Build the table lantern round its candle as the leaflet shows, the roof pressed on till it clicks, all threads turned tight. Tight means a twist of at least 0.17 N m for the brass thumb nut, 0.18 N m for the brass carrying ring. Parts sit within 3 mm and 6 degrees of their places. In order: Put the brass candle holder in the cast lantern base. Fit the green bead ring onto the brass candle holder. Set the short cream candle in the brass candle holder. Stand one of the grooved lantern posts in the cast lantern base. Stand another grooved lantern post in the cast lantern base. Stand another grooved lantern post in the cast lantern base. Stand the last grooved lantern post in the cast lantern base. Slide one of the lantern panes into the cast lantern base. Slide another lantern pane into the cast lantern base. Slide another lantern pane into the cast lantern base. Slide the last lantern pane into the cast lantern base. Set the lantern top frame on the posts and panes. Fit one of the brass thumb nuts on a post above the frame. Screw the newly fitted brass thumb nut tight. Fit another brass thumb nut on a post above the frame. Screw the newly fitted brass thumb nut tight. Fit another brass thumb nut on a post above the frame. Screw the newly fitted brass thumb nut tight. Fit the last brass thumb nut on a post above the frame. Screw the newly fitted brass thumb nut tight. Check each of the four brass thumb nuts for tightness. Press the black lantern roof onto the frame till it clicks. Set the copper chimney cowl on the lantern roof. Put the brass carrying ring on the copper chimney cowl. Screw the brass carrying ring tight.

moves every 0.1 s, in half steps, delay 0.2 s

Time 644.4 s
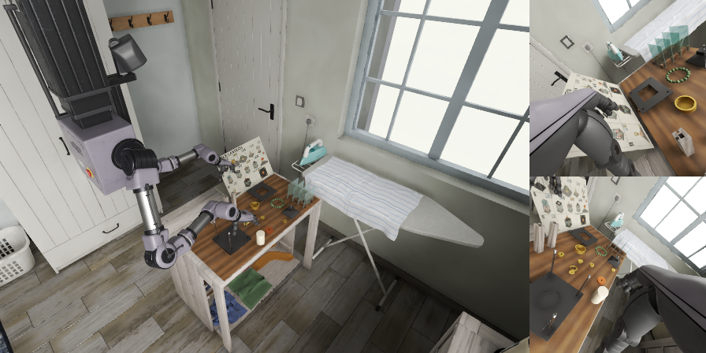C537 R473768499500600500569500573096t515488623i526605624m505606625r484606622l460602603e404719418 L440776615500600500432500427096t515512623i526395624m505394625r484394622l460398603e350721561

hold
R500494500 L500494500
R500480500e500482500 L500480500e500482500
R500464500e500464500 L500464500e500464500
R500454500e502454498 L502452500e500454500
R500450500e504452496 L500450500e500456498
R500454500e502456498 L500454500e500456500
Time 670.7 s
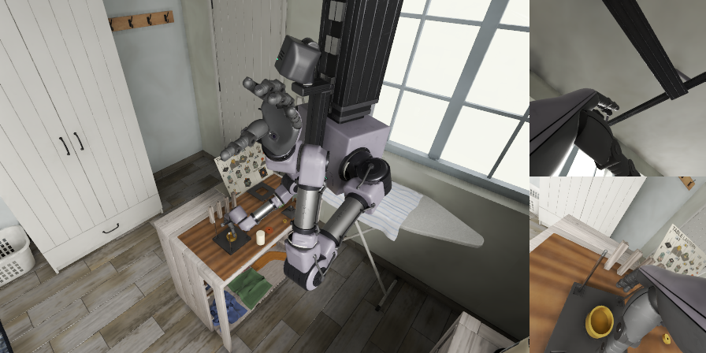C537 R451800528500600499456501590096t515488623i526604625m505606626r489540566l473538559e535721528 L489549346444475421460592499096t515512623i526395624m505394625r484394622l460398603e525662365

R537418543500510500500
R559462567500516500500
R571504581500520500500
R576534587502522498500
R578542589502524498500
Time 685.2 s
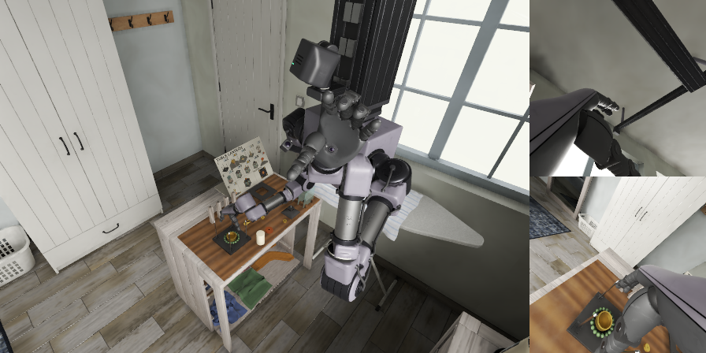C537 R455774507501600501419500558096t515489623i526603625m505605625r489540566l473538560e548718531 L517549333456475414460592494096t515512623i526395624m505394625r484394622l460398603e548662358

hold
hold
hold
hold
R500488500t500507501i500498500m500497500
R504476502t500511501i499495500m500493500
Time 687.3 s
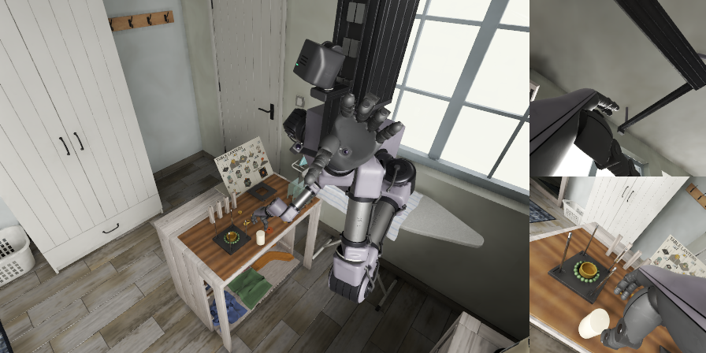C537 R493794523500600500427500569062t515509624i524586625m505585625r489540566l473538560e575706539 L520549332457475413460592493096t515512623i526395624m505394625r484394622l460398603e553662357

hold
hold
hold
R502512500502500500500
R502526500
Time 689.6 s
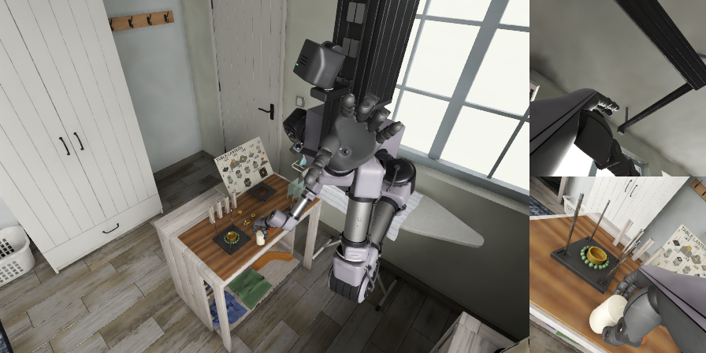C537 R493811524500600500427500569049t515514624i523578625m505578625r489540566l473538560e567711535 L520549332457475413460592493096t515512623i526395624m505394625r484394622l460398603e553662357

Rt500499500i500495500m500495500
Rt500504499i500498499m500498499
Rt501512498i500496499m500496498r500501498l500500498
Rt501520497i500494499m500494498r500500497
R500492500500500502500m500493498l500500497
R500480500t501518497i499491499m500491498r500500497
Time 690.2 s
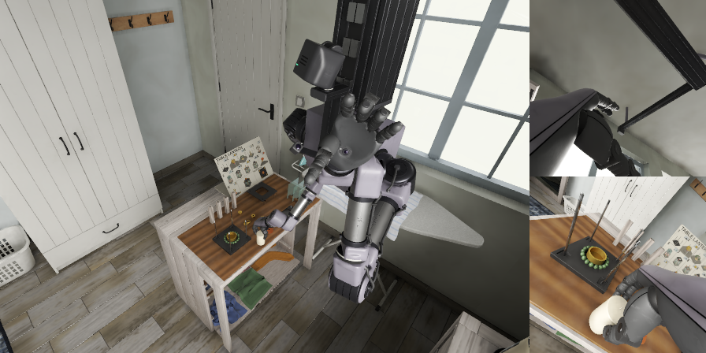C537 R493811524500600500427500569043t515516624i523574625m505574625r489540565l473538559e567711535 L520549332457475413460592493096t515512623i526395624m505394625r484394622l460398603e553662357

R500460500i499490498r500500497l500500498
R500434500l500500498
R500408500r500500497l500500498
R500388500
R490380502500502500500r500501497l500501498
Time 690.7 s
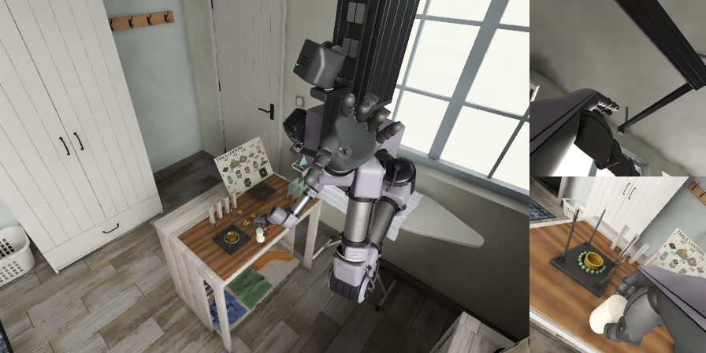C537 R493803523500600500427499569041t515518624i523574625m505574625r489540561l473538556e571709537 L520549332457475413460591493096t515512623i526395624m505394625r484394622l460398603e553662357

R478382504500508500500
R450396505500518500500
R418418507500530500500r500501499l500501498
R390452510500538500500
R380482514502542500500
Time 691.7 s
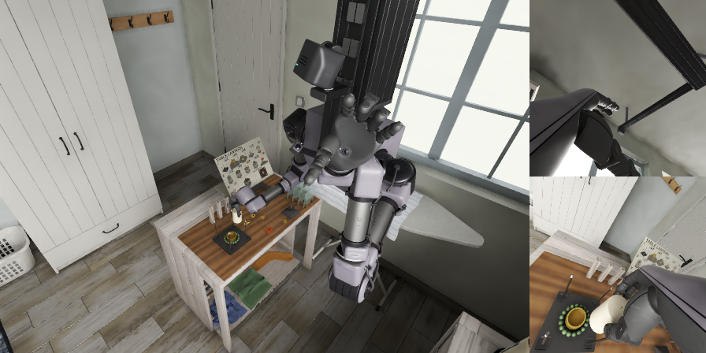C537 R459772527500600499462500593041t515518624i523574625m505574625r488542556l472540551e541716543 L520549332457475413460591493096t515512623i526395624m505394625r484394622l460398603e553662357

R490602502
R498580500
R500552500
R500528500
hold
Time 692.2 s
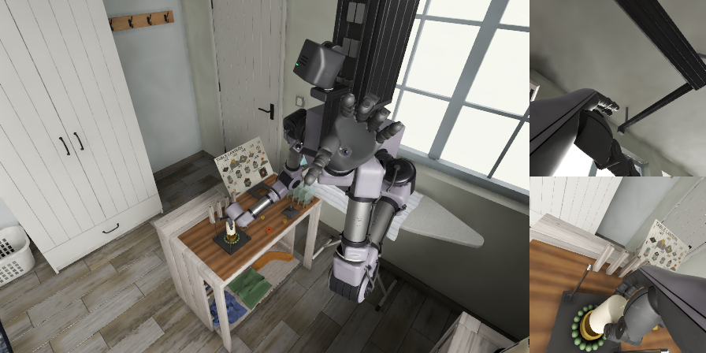C537 R452797528500600500471500596041t515518624i523574625m505574625r488543556l472540551e530719533 L520549332457475413460591493096t515512623i526395624m505394625r484394622l460398603e553662357

R502502500
hold
hold
hold
R500502500
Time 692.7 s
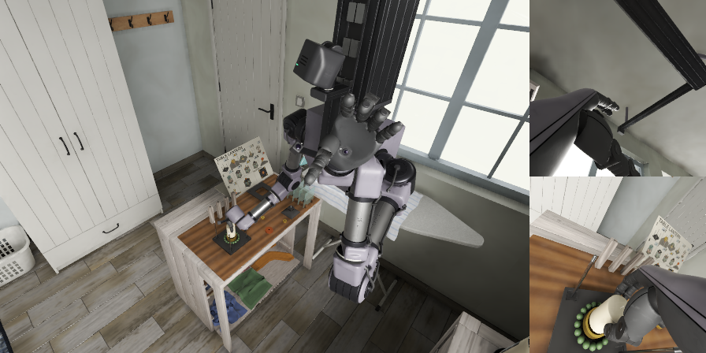C537 R452800528500600500471500596041t515518624i523574625m505574625r488543556l472540551e530719531 L520549332457475413460592493096t515512623i526395624m505394625r484394622l460398603e553662357

R500506500
R498508500
R498510500
R498508500
R500504498
R500502500
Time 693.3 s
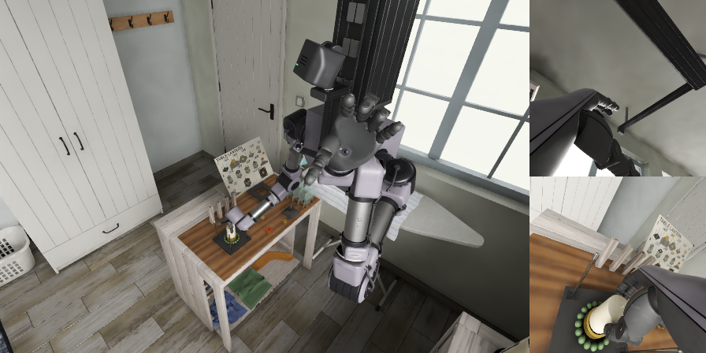C537 R452802528500600500471500596041t515518624i523574625m505574625r488543556l472540551e529720530 L520549332457475413460592493096t515512623i526395624m505394625r484394622l460398603e553662357

R502502500
hold
R500502500
R498506500
R498512500
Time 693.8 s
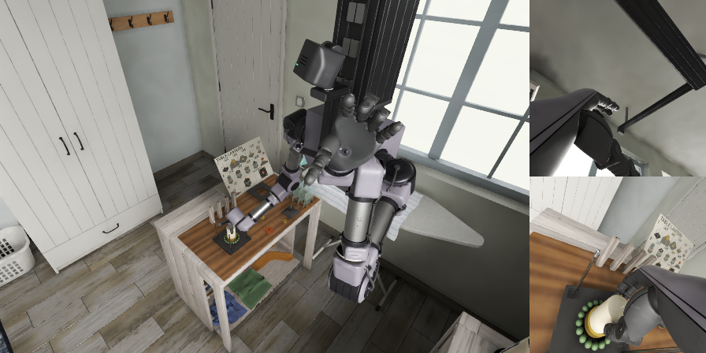C537 R452803528500600500471500596041t515518624i523574625m505574625r488543556l472540551e529720530 L520549332457475413460592493096t515512623i526395624m505394625r484394622l460398603e553662357

R500516500t503517496
R500516502
R500510502
hold
hold
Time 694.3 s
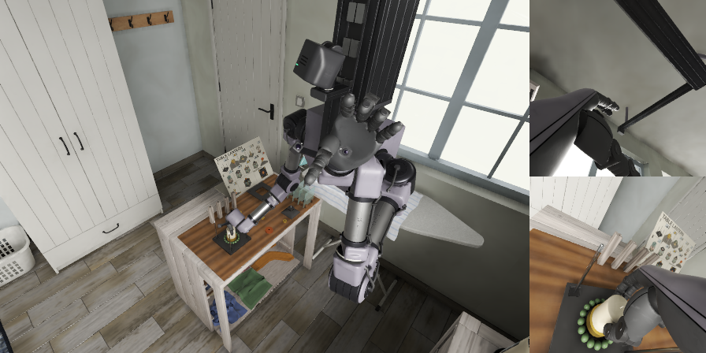C537 R452806528500600500471500596041t516518624i523574625m505573625r488543556l472540551e527720528 L520549332457475413460592493096t515512623i526395624m505394625r484394622l460398603e553662357

Rt501514498i500494499m500494498
Rt500505500i500498500m500498500
Rt500499500i500501500m500501500
hold
Ri500501500m500501500
Rt500499500i500501500m500501500
Rt500497500i500503500m500503500
Rt500493500i501507500m500508500r500499503l500499502
Rt500493500i501508500m500509500r500498506l501498505
Rt499496500r500497507l501497506
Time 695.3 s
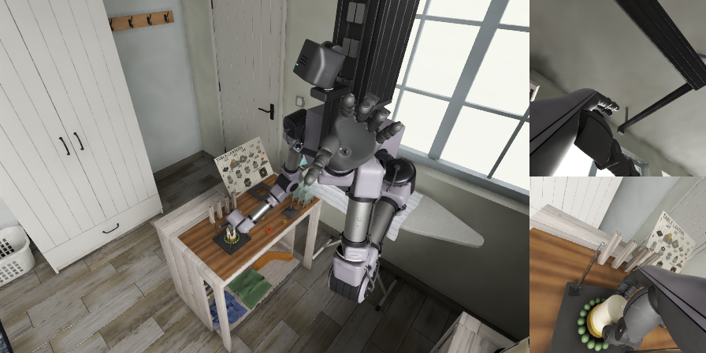C537 R452807528500600500471500596048t516514624i523577625m505576625r488543556l472540551e527720528 L520549332457475413460592493096t515512623i526395624m505394625r484394622l460398603e553662357

Rr500499506l500498505
Rr500500504l500499504
Rt500501500r500500503
Rr500500502
R500498500
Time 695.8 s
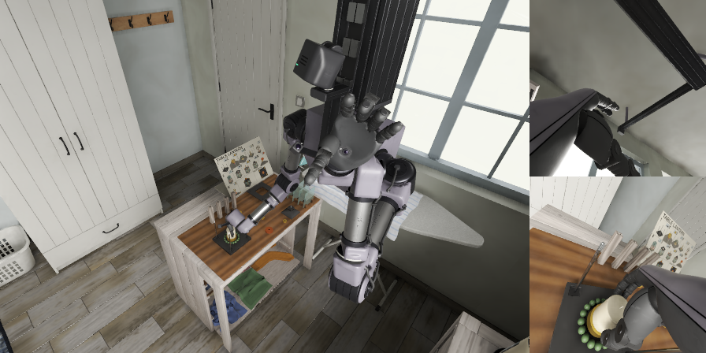C537 R452807528500600500471500596060t515509624i524584625m505584625r489540565l473537559e527720528 L520549332457475413460591493096t515512623i526395624m505394625r484394622l460398603e553662357

R500490498
R500476500
R500456500
R500436500
R500414500
R500400500
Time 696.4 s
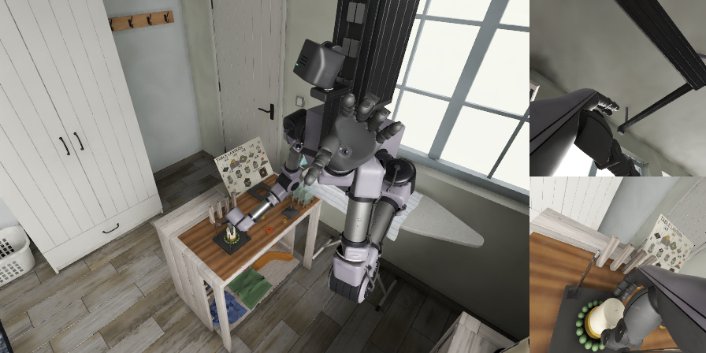C537 R452802528500600500471500596060t515509624i524584625m505584625r489540566l473537559e529719531 L520549332457475413460592493096t515512623i526395624m505394625r484394622l460398603e553662357

R500404500
R500416498
R500444500
R500466500
hold
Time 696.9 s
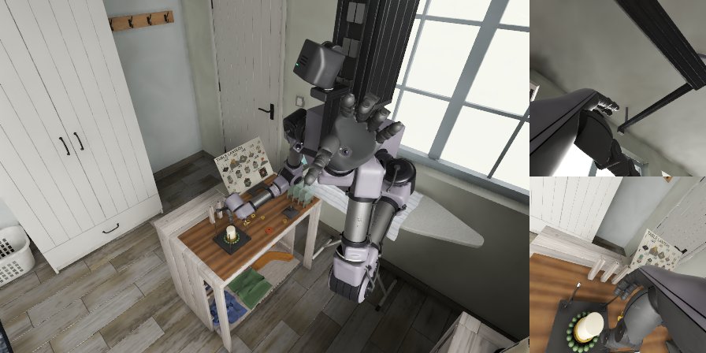C537 R452778528499600500471500596060t515509624i524584625m505584625r489540566l473537559e533717540 L520549332457475413460592493096t515512623i526395624m505394625r484394622l460398603e553662357

R500496500
hold
hold
R500500500 B499498501
B494492506
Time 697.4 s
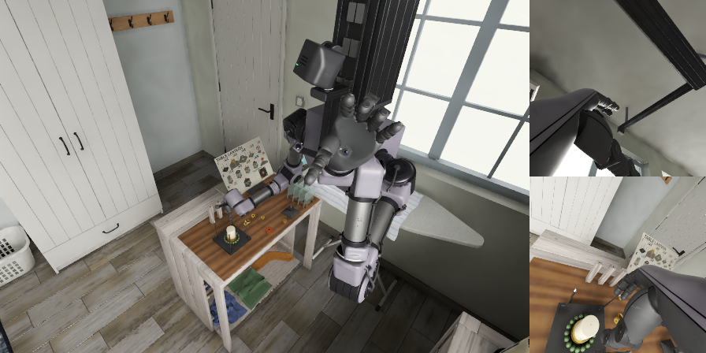C537 R452774528500600500471500596060t515509624i524584625m505584625r489540566l473537559e532717541 L520549332457475413460592493096t515512623i526395624m505394625r484394622l460398603e553662357

B488483512
B481474518
B475465524
B470459529
B467453534
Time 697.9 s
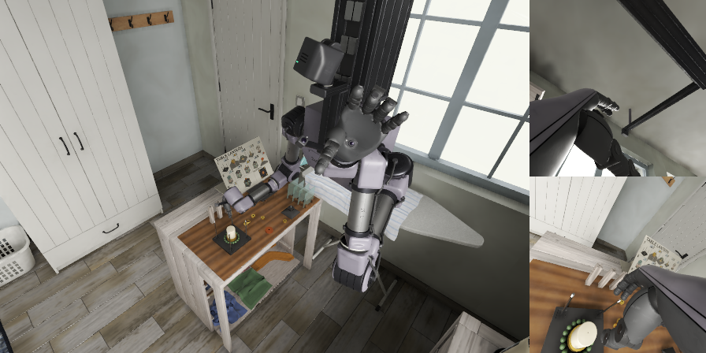C537 R449774533500600500467500595060t515509624i524584625m505584625r489540566l473537559e530717547 L526549340461475412461592491096t515512623i526395624m505394625r484394622l460398603e557662364

B464448537
B462445539
B461445539
B461445540
B462445539
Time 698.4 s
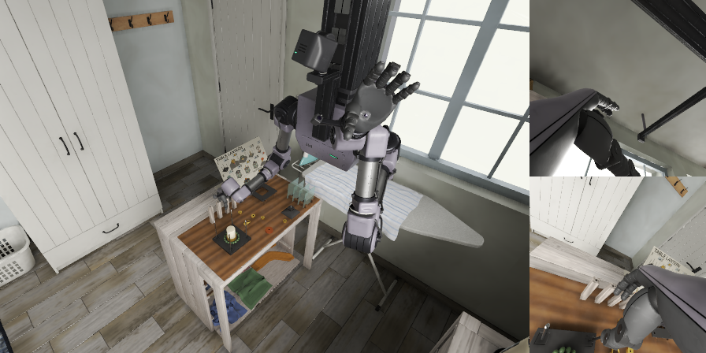C537 R441774549500600500455500589060t515509624i524584625m505584625r489540566l473537559e520717572 L542549367472475407462592487096t515512623i526395624m505394625r484394622l460398603e569662393

B464448536
B468455532
B472461529
B478469523
B483476517
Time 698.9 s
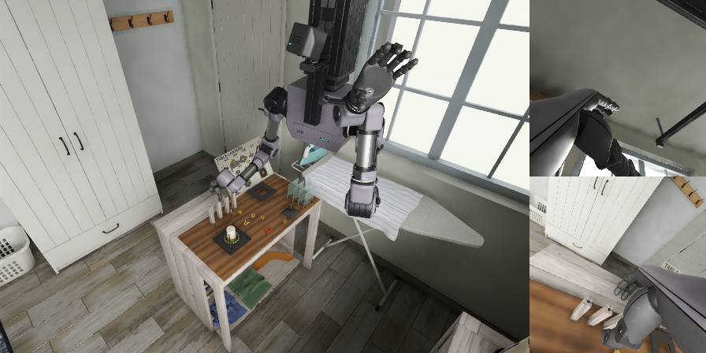C537 R431773564500600500444500583060t515509624i524584625m505584625r489540566l473537559e505717598 L555549397485475404464592482096t515512623i526395624m505394625r484394622l460398603e578662427

B489485511
hold
hold
hold
hold
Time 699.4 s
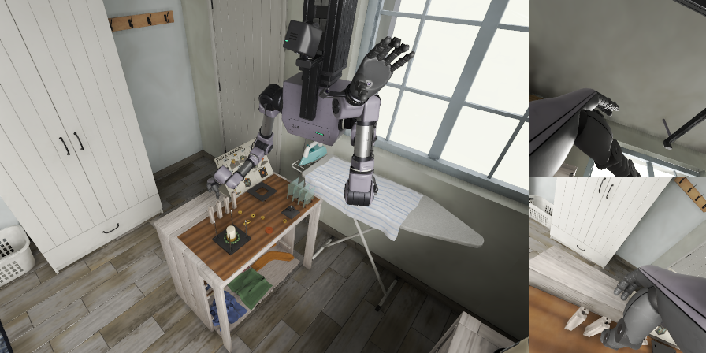C537 R427774568500600500440500580060t515509624i524584625m505584625r489540566l473537559e498717607 L558549407490475404465592480096t515512623i526395624m505394625r484394622l460398603e580662441

hold
hold
R500500500500490500500t500504500i500497500m500496500
R498502500500478500500t500507500i499493500m500493500
R498504500500460500500t500510500i499490500m500490500
R494506496500444500500t500502500i500497500m500496500
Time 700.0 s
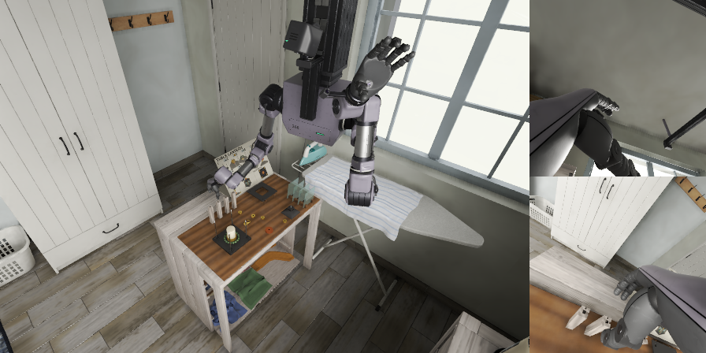C537 R427774567500600500438500579059t515510624i524584625m505584625r489540566l473537559e498717608 L558549407490475404465591480096t515512623i526395624m505394625r484394622l460398603e580662441

R494508496500428500500t500505500i500498500m500497500r500500499
R494506496500420500500t500499500i500498500m500498500r500500501
R496506498498418500500t500503500i500495500m500495500r500500501
R494508496498418500500t500504500
R494508498498418500500t500502500i500499500m500499500r500500499
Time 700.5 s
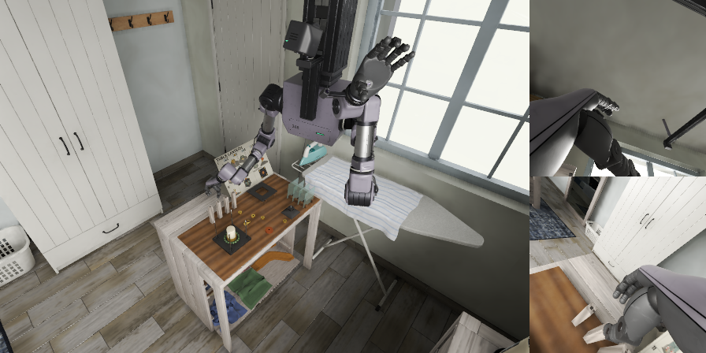C537 R425775567500600501407500536043t515518624i523576625m505575625r489540566l473537559e501712620 L558549407489475404465592480096t515512623i526395624m505394625r484394622l460398603e581662441

R494508496498418500500t500508499i500496499m500496499r500500498l500501499
R494506496498420500500t500501500i500499500m500499500r500500499l500500501
R494506496498420500500t500502500i500498500m500498500l500500501
R494506498498418500500t500499500i500501500m500502500r500500501l500500501
R494508498498418498500t500499500i500501500
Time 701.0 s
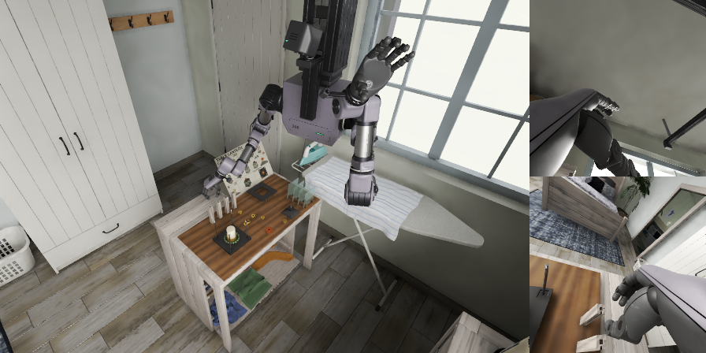C537 R424777565500600501407500463031t515524624i523570625m505570625r489540565l473538559e493700636 L558549407489475404465592480096t515512623i526395624m505394625r484394622l460398603e580662441

R492506496498424498500
R492506496500426500500
R494506498500428500500
R494506498500428498500
R492506496500426498500
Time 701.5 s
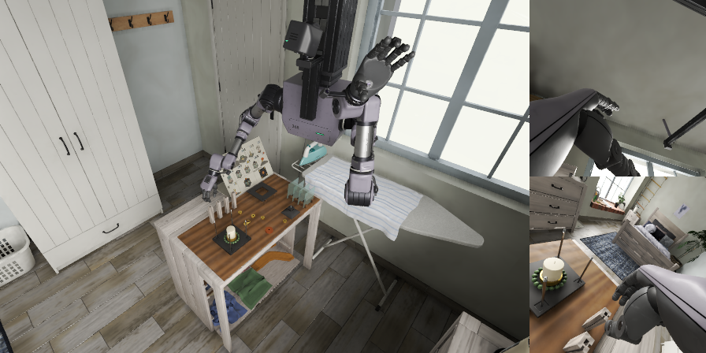C537 R422779565500600501454500411034t515522624i523571625m505572625r489540566l473538560e477690641 L558549407490475404465591480096t515512623i526395624m505394625r484394622l460398603e580662441

R494506494500422498500
R494504492500418498500
R494504492498416496500
R494506494498420496500
R496512494500426498500
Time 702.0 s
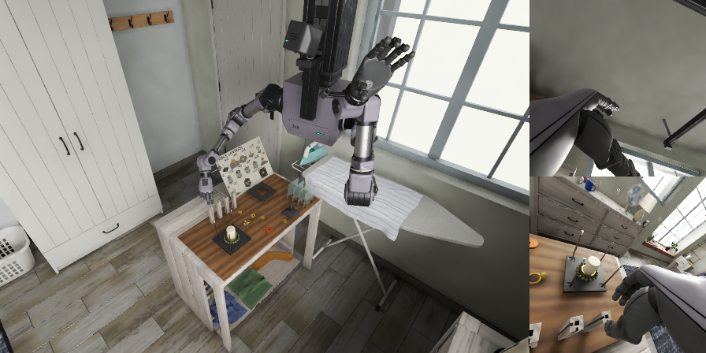C537 R421781564499600501521501402034t515522624i523571625m505572625r489540566l473538560e462687633 L558549407490475404465591480096t515512623i526395624m505394625r484394622l460398603e580662441

R498520496502440498500
R500526496502466498500
R500524500502486498500
R500512500502496500500
hold
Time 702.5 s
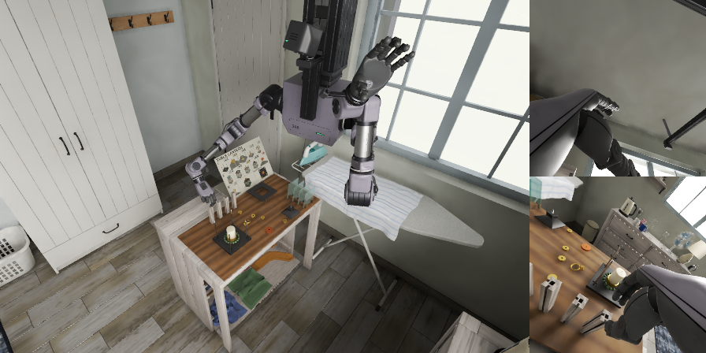C537 R420786563500600500571500429034t515522624i523572625m505572625r489540566l473538560e459698615 L558549407490475404465591480096t515512623i526395624m505394625r484394622l460398603e580662441

R500500500500500500500
hold
hold
hold
R498510498
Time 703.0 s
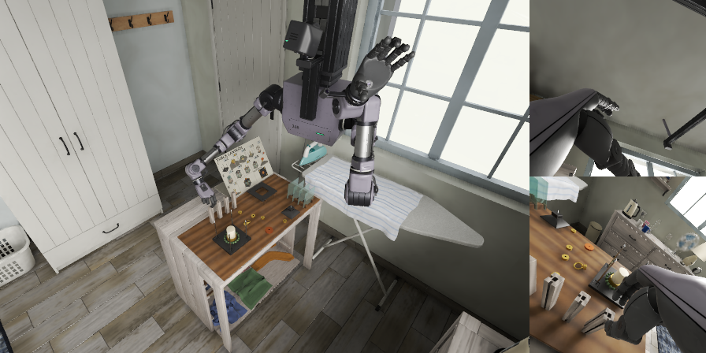C537 R420787563500600500572500430034t515522624i523572625m505572625r489540566l473538560e459699613 L558549407490475404465592480096t515512623i526395624m505394625r484394622l460398603e580662441

R496522498500498500500
R498542496
R500554500
R502562500
R500556500
R500540498
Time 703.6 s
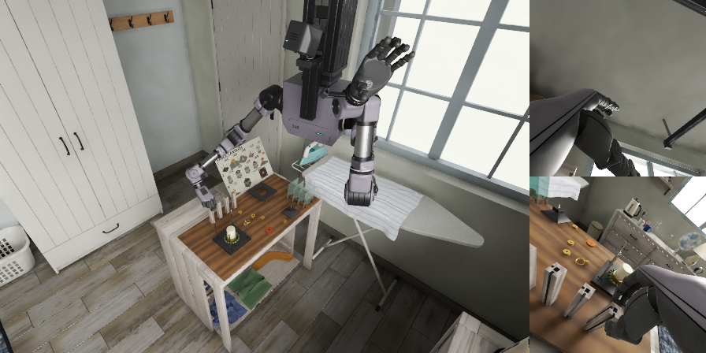C537 R419795563501600500572499431034t515522624i523572625m505572625r489540566l473538560e460703604 L558549407490475404465591480096t515512623i526395624m505394625r484394622l460398603e580662441

R500524500
R500512500
hold
hold
hold
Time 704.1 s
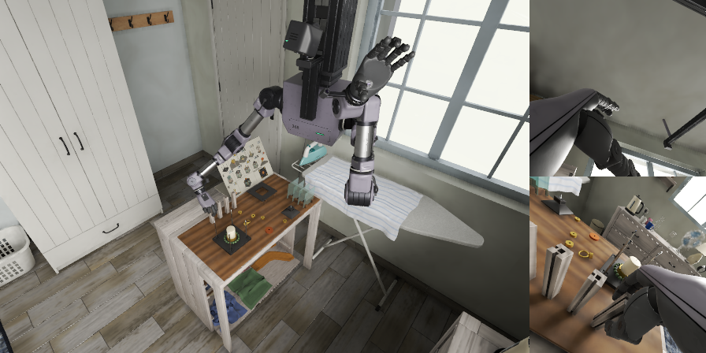C537 R419805562500600500572500431034t515522624i523572625m505572625r489540566l473538560e458705592 L558549407490475404465591480096t515512623i526395624m505394625r484394622l460398603e580662441

Rt500501500i500499500m500499500
Rt500504500i500496500m500496500
hold
Rt500504500i500496500m500496500
Rt500503500i500496500m500496500
Rt500503500i500496500m500496500
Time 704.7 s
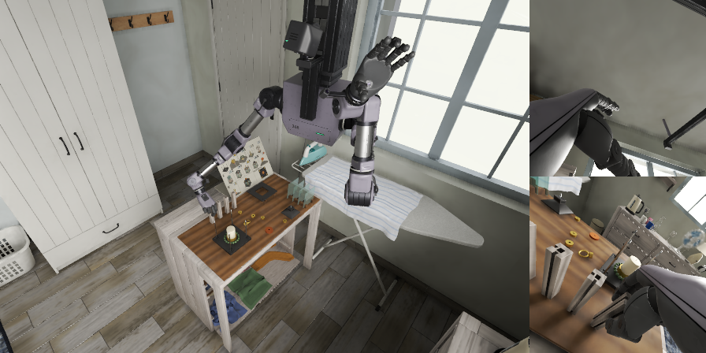C537 R419805562500600500572500431028t515526624i522568625m505568625r489540566l473538560e458705592 L558549407490475404465592480096t515512623i526395624m505394625r484394622l460398603e580662441

Rt500503500i500496500m500496500
Rt500503500i500495500m500495500
Rt500501500i500495500m500495500
Rt500504499i500498499m500499499
Rt501514496i500495498m500496498r500500498l500500498
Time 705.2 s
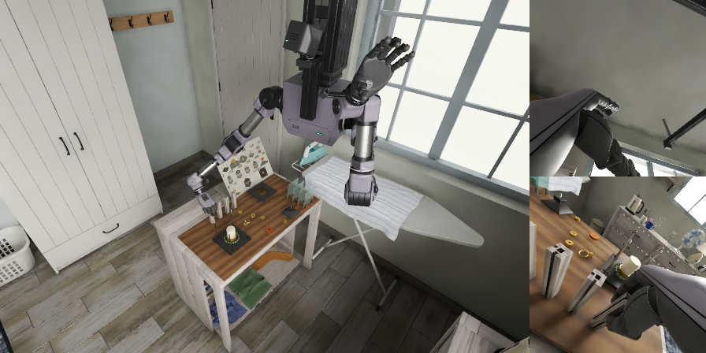C537 R419805562500600500572500431020t515528624i522563626m505563625r489540566l473538560e458705592 L558549407490475404465591480096t515512623i526395624m505394625r484394622l460398603e580662441

Rt502524492i499492497m500492496r500500497
R500498500t503525491i499489496m500490495l500500497
R498488500i499487496m500488495r500500497
R498474502r500500497l500500498
R500450500l500500498
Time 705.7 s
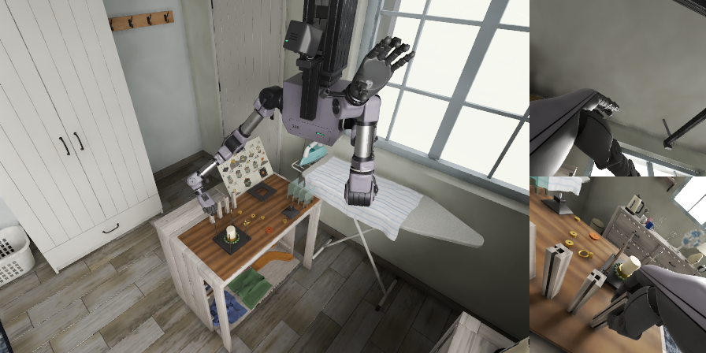C537 R419804562500600500572500431016t515531624i522563625m505562625r489540563l473538557e458705592 L558549407490475404465592480096t515512623i526395624m505394625r484394622l460398603e580662441

R504428494r500500497l500500498
R514412476
R529406453r500501497l500501498
R545416427
R554434409
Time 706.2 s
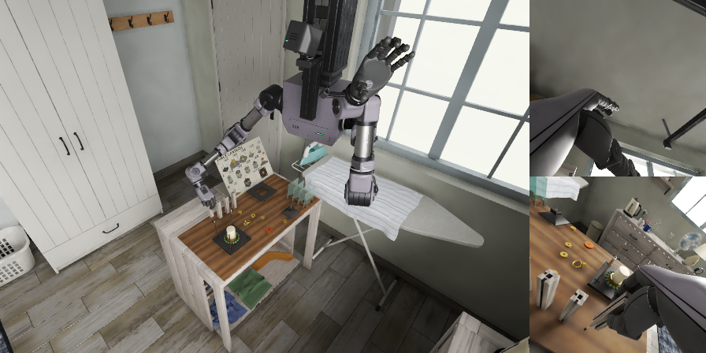C537 R421787559499600501572501431016t515531624i522562625m505562625r489540559l473538554e460702609 L558549407489475404465592480096t515512623i526395624m505394625r484394622l460398603e581662441

R560446399r500501498l500501498
R560448399
R558450401
R560448399
R560450399
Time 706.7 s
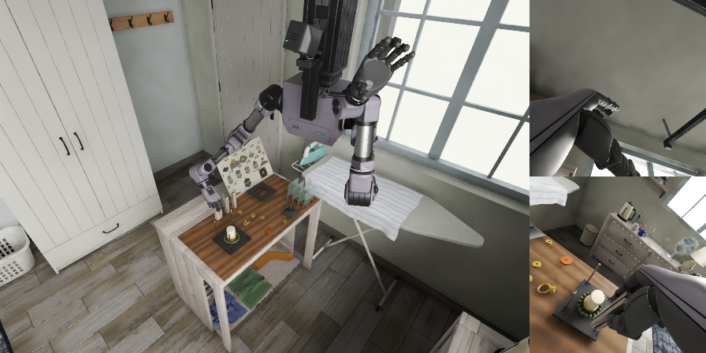C537 R436771535500600500572500431016t515531624i522562625m505562625r488542556l472539552e466705611 L558549407490475404465591480096t515512623i526395624m505394625r484394622l460398603e580662441

R556452401
R550472413
R543492429
R527514458
R510522484
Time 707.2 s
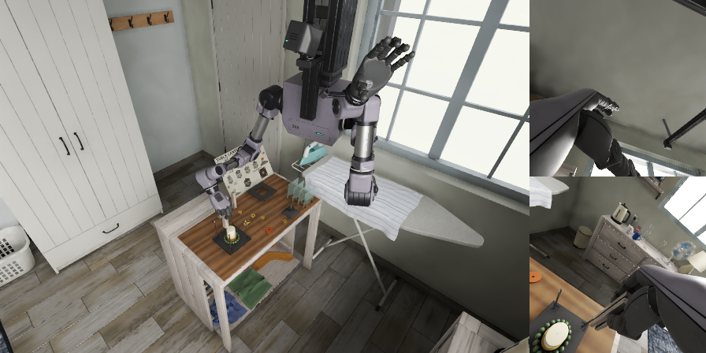C537 R450760511500600500572500431016t515531624i522562625m505562625r488542556l472539551e479716590 L558549407490475404465591480096t515512623i526395624m505394625r484394622l460398603e580662441

R502518498
hold
hold
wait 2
R498504500500496498500
R496510502500492496500
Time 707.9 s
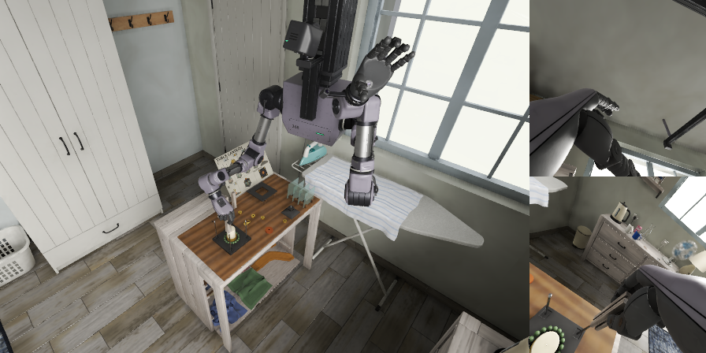C537 R453764507500600500572500431016t515531624i522562625m505562625r488542556l472539551e484718582 L558549407490475404465592480096t515512623i526395624m505394625r484394622l460398603e580662441

R498514500
R500516502500498498500
R502514500
R500520502
R502524502
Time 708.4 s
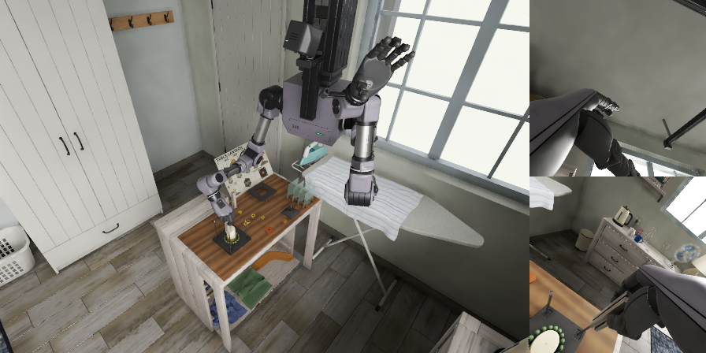C537 R452766507502600500575498434016t515531624i522562625m505562625r488542556l472539551e483718581 L558549407490475404465591480096t515512623i526395624m505394625r484394622l460398603e580662441

R504524504
hold
R502508502
hold
R500502500
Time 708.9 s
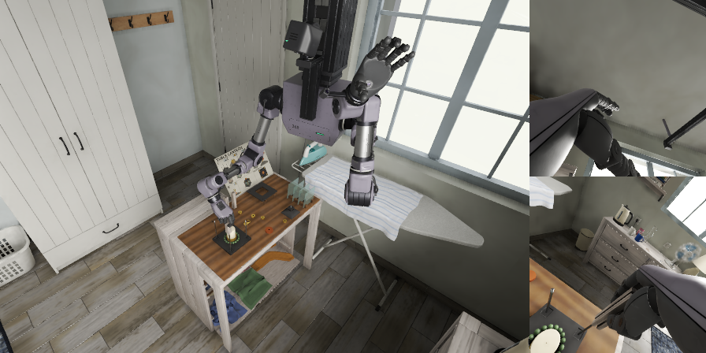C537 R452769507502600500575498434016t515531624i522562625m505562625r488542556l472539551e483718581 L558549407490475404465591480096t515512623i526395624m505394625r484394622l460398603e581662441

hold
hold
R500494500
R500488500
hold
